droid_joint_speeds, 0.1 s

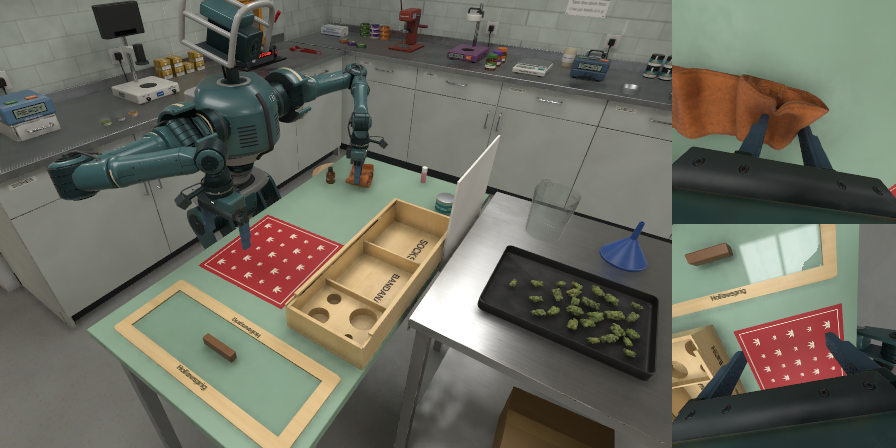R joints 135 82 -121 123 -78 98 -50, 337 -355 174, 0 0 -100, -100 -1 0, 110. L joints 96 79 -112 135 -99 72 80, 310 277 27, 4 -10 -99, 41 -91 11, 42. Torso joints 405. Base. Camera 982 -829 763, -46 66 -59, 82 57 0

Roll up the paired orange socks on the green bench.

[-0.01, 0.01, -0.01, -0.02, -0.01, -0.01, -0.02, 0.00, -0.17, 0.80, -0.04, -0.11, 0.70, -0.94, -1.30, 0.66, 0.000, 0.000, 0.000, 0.00]
